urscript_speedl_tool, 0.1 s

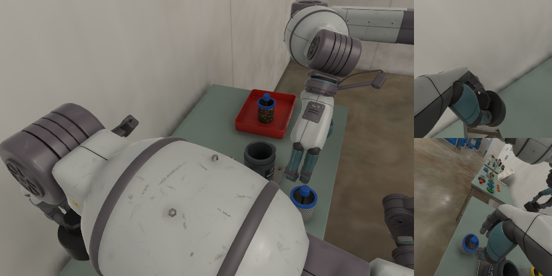R 184 511 457, 0 100 1, -57 1 -82, 38, tips 21 29 153, 30 87 154, 5 87 154. L -265 425 295, 0 100 -1, 88 -1 -47, 45, tips 22 -25 153, 30 -92 155, 6 -90 154. Camera 1448, -6 66 75, 100 9 0

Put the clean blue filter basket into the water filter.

speedl(in_tool([0.031, 0.033, 0.026, 0.00, 0.00, 0.00]), a=5) # right
rq_move(174) # right
set_thumb([0.000, 0.000, 0.000]) # right
set_index([0.000, 0.000, 0.000]) # right
set_middle([0.000, 0.000, 0.000]) # right
speedl(in_tool([0.001, -0.001, 0.000, 0.00, 0.00, 0.00]), a=5) # left
rq_move(191) # left
set_thumb([0.000, 0.000, 0.000]) # left
set_index([0.000, 0.000, 0.000]) # left
set_middle([0.000, 0.000, 0.000]) # left
